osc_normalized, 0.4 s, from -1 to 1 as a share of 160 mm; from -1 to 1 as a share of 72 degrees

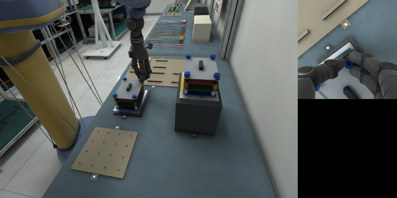R 571 -295 105, 0 0 -100, 53 -85 0, 6, tips 0 -15 176, 15 13 178, -15 14 178. Base. Camera 570 -1029 538, 3 78 -62, 99 -10 -7

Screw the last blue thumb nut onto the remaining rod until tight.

[0.016, -0.001, 0.000, 0.002, 0.004, -0.575, 1.00, 0.000, 0.000, 0.000, 0.000, 0.000, 0.000, 0.000, 0.000, 0.000, 0.000, 0.000, 0.000]
